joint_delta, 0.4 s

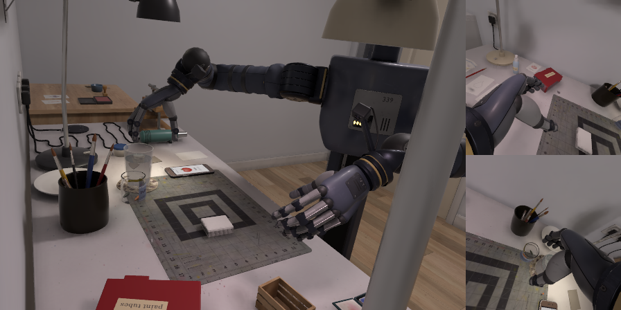R joints 110 110 -96 125 59 -84 71, 370 -542 173, 11 7 -99, 58 -82 1, 84, tips 15 -3 124, 21 96 125, 4 97 126, -13 97 122, -28 97 106. L joints 84 16 -90 90 -127 33 -79, 576 -171 170, -12 -78 -62, -99 15 0, 88, tips 15 5 124, 21 -98 125, 4 -98 125, -12 -99 122, -28 -99 105. Torso joints 573. Camera 1129 -154 454, -91 -21 -35, -27 96 11

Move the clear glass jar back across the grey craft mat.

R506507531526522462501499t500501500i500500500m500500500r500500500l500500500 L500500500500499501501501t500501500i500500500m500500500r500499500l500500500
